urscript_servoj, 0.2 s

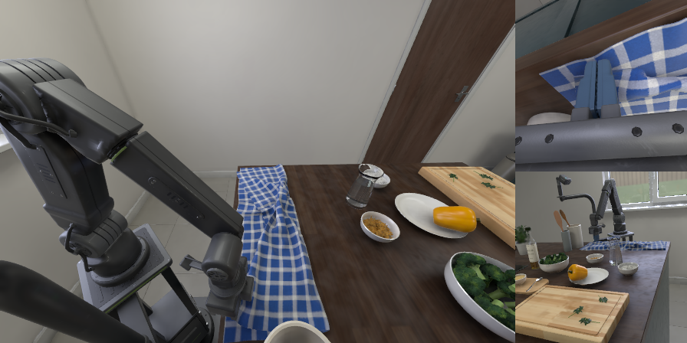R joints 55 15 127 0 38 2, 150 -301 27, 0 -1 -100, 84 54 0, 0. Camera 83 -440 492, 59 55 -59, 69 -73 0
servoj([0.9637, 0.2569, 2.2084, 0.0008, 0.6690, 0.0312])
rq_move(255)

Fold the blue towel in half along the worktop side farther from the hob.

servoj([0.9637, 0.2547, 2.2077, 0.0007, 0.6720, 0.0316])
rq_move(241)
